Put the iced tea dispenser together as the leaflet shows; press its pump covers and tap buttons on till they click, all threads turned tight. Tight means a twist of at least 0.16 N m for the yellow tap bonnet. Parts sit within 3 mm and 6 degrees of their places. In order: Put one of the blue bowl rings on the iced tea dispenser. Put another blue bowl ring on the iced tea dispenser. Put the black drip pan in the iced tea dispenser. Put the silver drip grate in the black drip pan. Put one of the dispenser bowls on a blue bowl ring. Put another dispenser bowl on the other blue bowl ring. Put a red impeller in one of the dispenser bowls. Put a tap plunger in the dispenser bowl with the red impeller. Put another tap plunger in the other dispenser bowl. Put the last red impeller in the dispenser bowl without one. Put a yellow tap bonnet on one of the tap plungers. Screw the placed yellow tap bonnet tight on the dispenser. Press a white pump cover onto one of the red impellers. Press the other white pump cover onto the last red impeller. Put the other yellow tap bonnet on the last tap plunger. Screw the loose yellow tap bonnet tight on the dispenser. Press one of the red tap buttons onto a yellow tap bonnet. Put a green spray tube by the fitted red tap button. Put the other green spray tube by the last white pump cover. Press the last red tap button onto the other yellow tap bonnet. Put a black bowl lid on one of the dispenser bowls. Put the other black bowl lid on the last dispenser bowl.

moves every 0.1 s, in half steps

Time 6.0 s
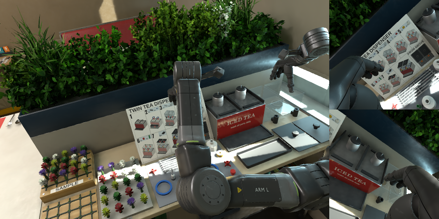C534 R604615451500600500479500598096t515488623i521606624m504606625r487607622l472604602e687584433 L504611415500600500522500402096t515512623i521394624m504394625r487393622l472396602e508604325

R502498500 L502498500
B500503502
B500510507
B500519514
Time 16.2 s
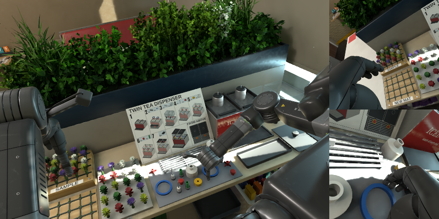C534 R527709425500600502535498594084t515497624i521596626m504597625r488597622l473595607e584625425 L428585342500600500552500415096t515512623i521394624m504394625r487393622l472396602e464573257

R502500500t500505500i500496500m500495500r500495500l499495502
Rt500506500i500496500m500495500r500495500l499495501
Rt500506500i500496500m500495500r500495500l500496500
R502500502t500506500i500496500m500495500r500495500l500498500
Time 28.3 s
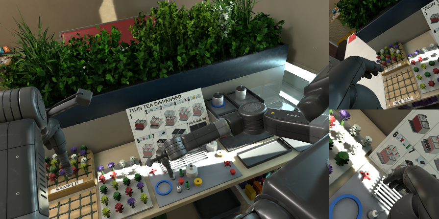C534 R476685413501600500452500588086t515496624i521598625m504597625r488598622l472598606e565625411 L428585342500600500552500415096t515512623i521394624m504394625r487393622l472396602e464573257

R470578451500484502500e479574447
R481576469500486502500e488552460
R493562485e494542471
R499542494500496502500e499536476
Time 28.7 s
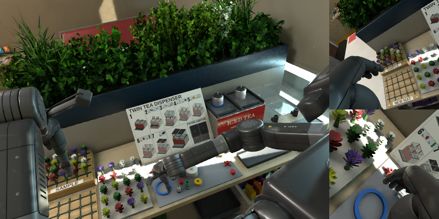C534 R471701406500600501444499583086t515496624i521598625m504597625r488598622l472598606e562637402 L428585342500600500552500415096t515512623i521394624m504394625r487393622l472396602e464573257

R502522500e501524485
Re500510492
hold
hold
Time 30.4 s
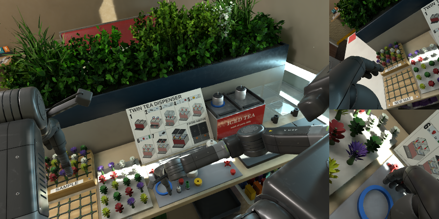C534 R471707406500600501444499583086t515496624i521598625m504597625r488598622l472598606e563642400 L428585342500600500552500415096t515512623i521394624m504394625r487393622l472396602e464573257

R502510500
R502510500
R502510500
R502508500
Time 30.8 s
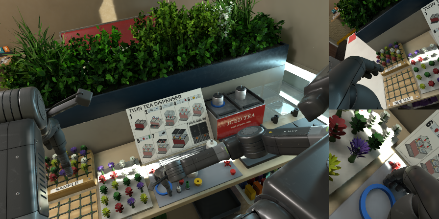C534 R471709406500600501444499583086t515496624i521598625m504597625r488598622l472598606e562643399 L428585342500600500552500415096t515512623i521394624m504394625r487393622l472396602e464573257

R502498500t500501500
hold
hold
hold
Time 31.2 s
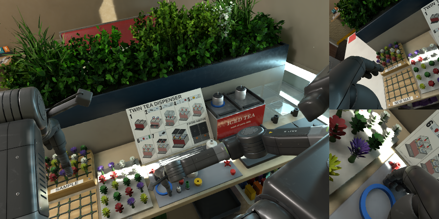C534 R471709406500600501444499583086t515496624i521598625m504597625r488598622l472598606e562643399 L428585342500600500552500415096t515512623i521394624m504394625r487393622l472396602e464573257

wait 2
Rt500504500i500497500m500497500r500497500l500498501
Rt500506500i500495500m500495500r500495500l500496502
Rt500506500i500495500
Rt500506500i500495500m500495500r500495500l500496502
Rt500506500i500495500m500495500r500495500l500496502
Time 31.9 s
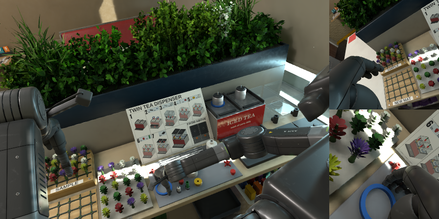C534 R471709406500600501444499583074t515502624i521591625m504593625r488592622l472593608e562643399 L428585342500600500552500415096t515512623i521394624m504394625r487393622l472396602e464573257

Rt500506500i500495500m500495500r500495500l500496501
Rt500501500i500501500m500495500r500495500l500496501
Ri500501500m500495500r500495500l500496500
Rm500499500r500495500l500499499
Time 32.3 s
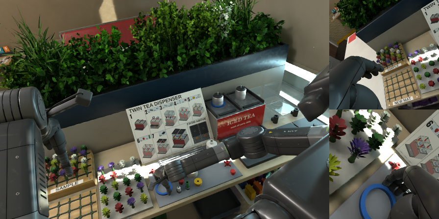C534 R471709406500600501444499583073t515502624i521591625m504590625r488586622l473584611e562643399 L428585342500600500552500415096t515512623i521394624m504394625r487393622l472396602e464573257

R504500499t500510500i500495500m500498500r500498500
Rt500519500i500491500m500497500
Rt501525499i500488500m500494500l499504498
Rt501523499
Ri499487500m500493499l499503498
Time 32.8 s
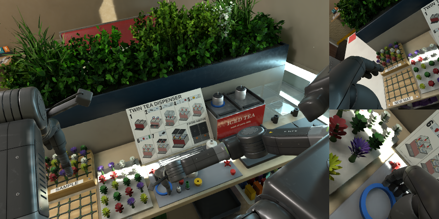C534 R471709406500600501444499583069t515505624i522590625m504590625r488584622l474583611e562643399 L428585342500600500552500415096t515512623i521394624m504394625r487393622l472396602e464573257

Rl499503498
Rl499503498
Rm501493500l499503498
hold
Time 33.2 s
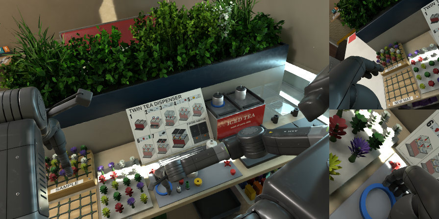C534 R471709406500600501444500583069t515505624i521590625m503589625r488584622l474583611e562643399 L428585342500600500552500415096t515512623i521394624m504394625r487393622l472396602e464573257

hold
R502482502
R502460502500502500500
R503430504500506500500
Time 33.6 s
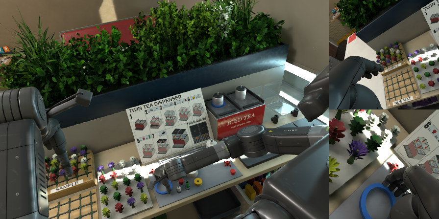C534 R471705406500600501444499583069t515506624i521590625m504590625r488584622l474582611e563642400 L428585342500600500552500415096t515512623i521394624m504394625r487393622l472396602e464573257

R507410507500512500500
R513396514500516500500e499454527
R520392520500516500500e502450530
R533398532500516500500e514448540
